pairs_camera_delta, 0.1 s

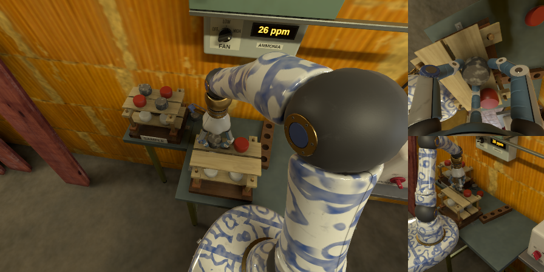R 38 15 677, 0 58 82, 87 -40 29, 49, tips 0 -33 146, 29 16 146, -28 16 146. Base. Head 18 55. Camera 1556, 0 -57 -82

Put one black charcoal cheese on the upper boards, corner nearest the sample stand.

position x=+0 y=+1 z=+1 grip=-15 thumb thumb_x=+0 thumb_y=+5 thumb_z=-2 index index_x=-5 index_y=-2 index_z=-1 middle middle_x=+5 middle_y=-4 middle_z=-2 | base forward=+0 left=+0 turn_left=+0.0
